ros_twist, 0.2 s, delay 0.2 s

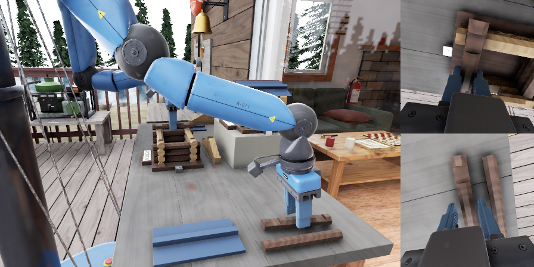R 627 -345 32, 18 -1 -98, -7 -100 0, 36. L 391 161 112, 0 0 -100, 0 -100 0, 22. Base. Camera 314 -715 362, 20 93 -31, 98 -21 2

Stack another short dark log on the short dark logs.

right_twist: {linear: {x: 0.001, y: 0.001, z: -0.010}, angular: {x: 0.00, y: 0.00, z: 0.00}}
right_gripper: {position: 0.036}
left_twist: {linear: {x: 0.002, y: -0.001, z: -0.010}, angular: {x: 0.00, y: 0.00, z: 0.00}}
left_gripper: {position: 0.000}
cmd_vel: {linear: {x: 0.000, y: 0.000}, angular: {z: 0.00}}
